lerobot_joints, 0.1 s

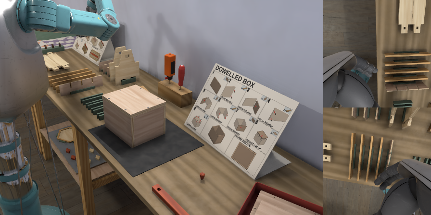R joints 67 28 -41 72 85 -103 117, 528 -134 333, -15 91 -38, 6 -37 -93, 68, tips 15 5 124, 21 89 125, 4 88 125. L joints 77 41 -64 83 101 -85 127, 514 130 332, -4 -92 -38, -2 -38 93, 96, tips 16 13 123, 21 -104 125, 4 -106 126. Torso joints 460. Base. Camera -973 -792 739, 87 13 -48, 15 -99 1
{"right_j1.pos": 67.3, "right_j2.pos": 28.4, "right_j3.pos": -40.5, "right_j4.pos": 72.0, "right_j5.pos": 85.1, "right_j6.pos": -103.0, "right_j7.pos": 116.6, "right_grip.pos": 71, "right_thumb_x.pos": 14.8, "right_thumb_y.pos": 5.0, "right_thumb_z.pos": 124.1, "right_index_x.pos": 20.9, "right_index_y.pos": 88.6, "right_index_z.pos": 125.2, "right_middle_x.pos": 4.4, "right_middle_y.pos": 88.3, "right_middle_z.pos": 125.2, "left_j1.pos": 76.7, "left_j2.pos": 40.5, "left_j3.pos": -64.3, "left_j4.pos": 82.8, "left_j5.pos": 100.8, "left_j6.pos": -85.1, "left_j7.pos": 127.2, "left_grip.pos": 100, "left_thumb_x.pos": 15.6, "left_thumb_y.pos": 12.5, "left_thumb_z.pos": 122.7, "left_index_x.pos": 21.3, "left_index_y.pos": -104.0, "left_index_z.pos": 124.8, "left_middle_x.pos": 3.8, "left_middle_y.pos": -106.4, "left_middle_z.pos": 125.5, "t1.pos": 459.8, "forward.pos": 0.0, "left.pos": 0.0, "turn_left.pos": 0.0}

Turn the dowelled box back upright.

{"right_j1.pos": 67.2, "right_j2.pos": 28.7, "right_j3.pos": -40.4, "right_j4.pos": 72.3, "right_j5.pos": 85.2, "right_j6.pos": -103.0, "right_j7.pos": 116.5, "right_grip.pos": 71, "right_thumb_x.pos": 15.2, "right_thumb_y.pos": 5.1, "right_thumb_z.pos": 123.9, "right_index_x.pos": 20.9, "right_index_y.pos": 88.7, "right_index_z.pos": 125.2, "right_middle_x.pos": 4.3, "right_middle_y.pos": 88.4, "right_middle_z.pos": 125.3, "left_j1.pos": 76.8, "left_j2.pos": 40.5, "left_j3.pos": -64.3, "left_j4.pos": 83.1, "left_j5.pos": 100.8, "left_j6.pos": -85.0, "left_j7.pos": 127.6, "left_grip.pos": 100, "left_thumb_x.pos": 15.5, "left_thumb_y.pos": 12.6, "left_thumb_z.pos": 122.6, "left_index_x.pos": 21.3, "left_index_y.pos": -105.9, "left_index_z.pos": 124.7, "left_middle_x.pos": 3.8, "left_middle_y.pos": -106.6, "left_middle_z.pos": 125.5, "t1.pos": 459.9, "forward.pos": -1.1, "left.pos": -1.7, "turn_left.pos": -0.4}
